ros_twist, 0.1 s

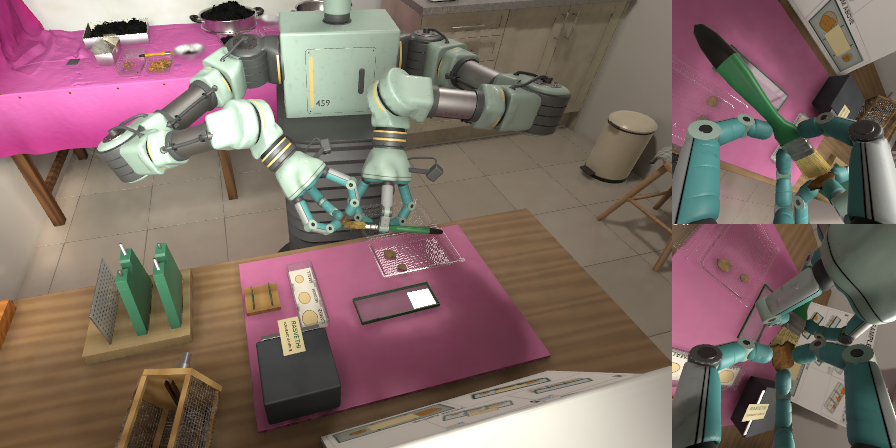R 509 -42 199, 38 66 -64, 80 10 59, 24, tips 0 -22 132, 17 9 132, -16 9 132. L 515 25 174, 49 -13 -86, 85 -12 51, 31, tips 0 25 132, 19 -11 132, -20 -12 132. Base. Camera 1051 -126 688, -73 9 -67, 12 99 1

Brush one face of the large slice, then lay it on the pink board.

right_twist: {linear: {x: 0.000, y: -0.004, z: 0.000}, angular: {x: 0.00, y: 0.00, z: 0.00}}
right_gripper: {position: 0.009}
right_thumb: {thumb_x: 0.000, thumb_y: 0.000, thumb_z: 0.000}
right_index: {index_x: 0.000, index_y: 0.000, index_z: 0.000}
right_middle: {middle_x: 0.000, middle_y: 0.000, middle_z: 0.000}
left_twist: {linear: {x: -0.029, y: 0.010, z: 0.027}, angular: {x: 0.00, y: 0.00, z: 0.00}}
left_gripper: {position: 0.016}
left_thumb: {thumb_x: 0.000, thumb_y: 0.000, thumb_z: 0.000}
left_index: {index_x: 0.000, index_y: 0.000, index_z: 0.000}
left_middle: {middle_x: 0.000, middle_y: 0.000, middle_z: 0.000}
cmd_vel: {linear: {x: 0.000, y: 0.000}, angular: {z: 0.00}}
